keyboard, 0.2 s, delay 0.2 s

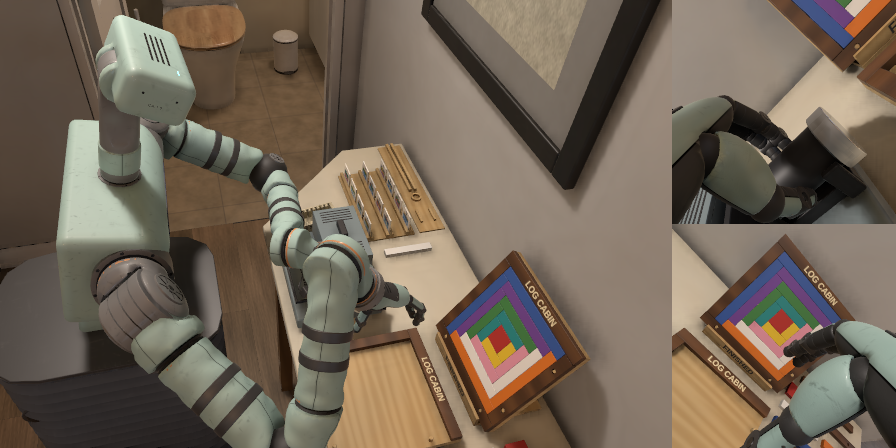R 117 754 533, 0 100 0, 97 0 26, 81, tips 13 -10 103, 18 89 104, 3 90 105. L 88 940 754, 25 97 6, -93 26 -27, 32, tips 12 -17 104, 17 -61 105, 3 -62 105. Base. Camera 1013, 3 71 71, 100 -5 0

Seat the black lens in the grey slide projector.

L> r1 z3 thumb -1 8 1 index 0 -6 1 middle 0 -4 1
